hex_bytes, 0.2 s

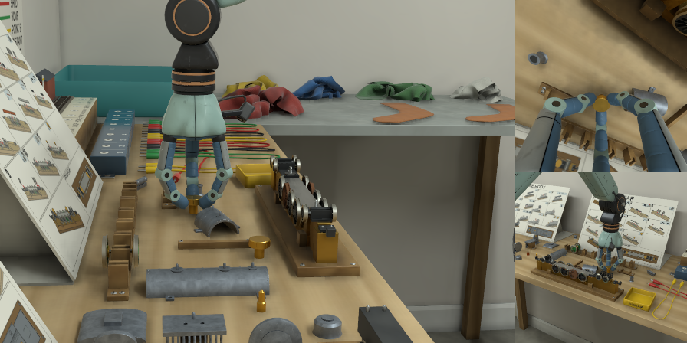R -83 278 1003, 0 100 0, 13 0 -99, 19, tips 0 -17 146, 15 10 146, -15 9 146. Base. Camera 304, 1 23 97, 100 -3 0

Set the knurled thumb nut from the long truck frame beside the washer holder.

7FE7FF819800800800F83800800800800800800800800800800800800
